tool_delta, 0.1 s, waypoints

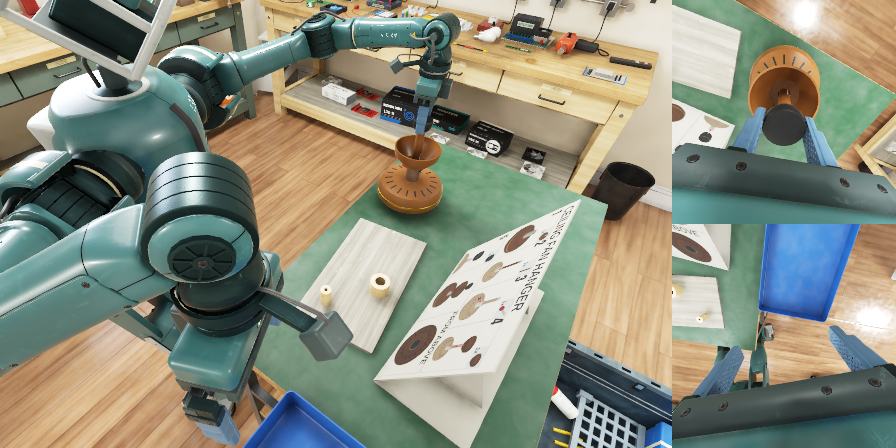R -76 365 159, 0 100 0, -20 0 -98, 110. L 223 469 817, 0 100 -1, 39 1 92, 47. Base. Camera 717, 2 71 70, 100 -2 0

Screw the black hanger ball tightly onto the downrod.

R500499500 L499500500500499500510 B500500500
